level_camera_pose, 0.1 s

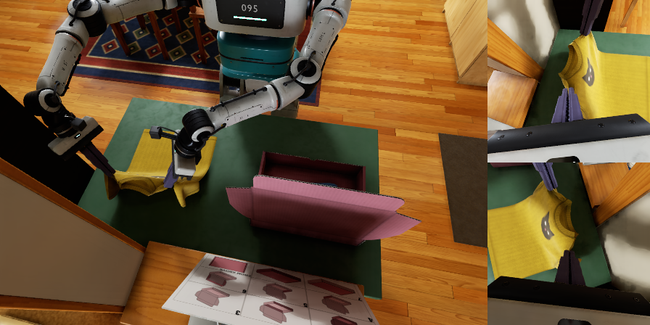R -452 749 397, 27 92 -27, -56 -8 -82, 2. L -260 748 355, -49 85 -16, -17 8 98, 3. Base. Camera 903, -4 87 49, 100 5 0
R387687349527592473444492418002 L435687339451585484483508598003 B500500500

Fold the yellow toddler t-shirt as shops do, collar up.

R389680349528592472447490415000 L437680339451586485487510599000
